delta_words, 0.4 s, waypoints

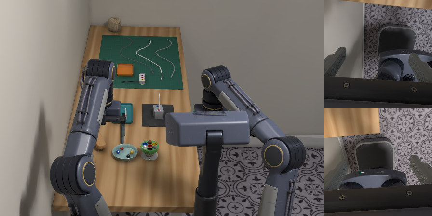R 192 986 1402, 0 100 0, 100 0 3, 110. L -140 931 1311, 0 100 0, 100 0 3, 110. Camera 2130, 2 53 85, 100 -4 0

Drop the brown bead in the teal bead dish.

R up 82 away 1 tipaway 0 L up 83 tipaway 0
